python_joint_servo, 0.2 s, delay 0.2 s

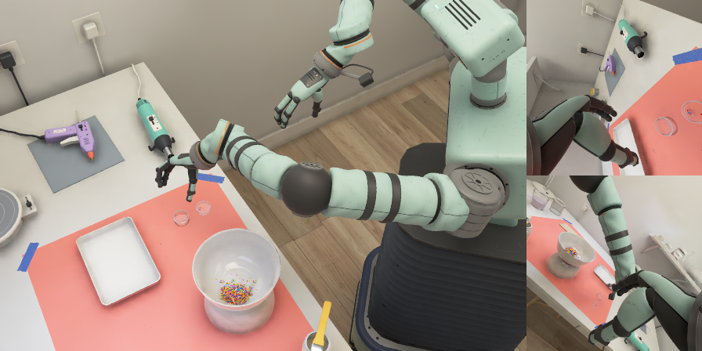R joints 130 51 -83 118 -120 66 -133, 454 60 293, 11 10 -99, 73 67 14, 70, tips 13 -2 105, 18 80 106, 3 81 106. L joints 115 47 -111 79 77 -60 63, 709 189 124, 17 47 -86, -94 34 0, 64, tips 13 -1 105, 18 -77 106, 3 -78 106. Torso joints 152. Camera 321 913 1192, 15 -60 -79, -97 -24 -1
right.servo_j([2.265, 0.892, -1.445, 2.061, -2.088, 1.143, -2.314])
right.gripper.move(0.070)
right.move_thumb(0.013, -0.002, 0.105)
right.move_index(0.018, 0.080, 0.106)
right.move_middle(0.003, 0.081, 0.106)
left.servo_j([2.008, 0.820, -1.946, 1.387, 1.338, -1.045, 1.098])
left.gripper.move(0.064)
left.move_thumb(0.013, -0.001, 0.105)
left.move_index(0.018, -0.077, 0.106)
left.move_middle(0.003, -0.078, 0.106)
torso.move(0.152)

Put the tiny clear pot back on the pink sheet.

right.servo_j([2.265, 0.891, -1.445, 2.060, -2.087, 1.143, -2.315])
left.servo_j([2.044, 0.873, -1.898, 1.384, 1.458, -1.035, 0.992])
left.gripper.move(0.065)
left.move_thumb(0.013, 0.000, 0.105)
left.move_index(0.018, -0.078, 0.106)
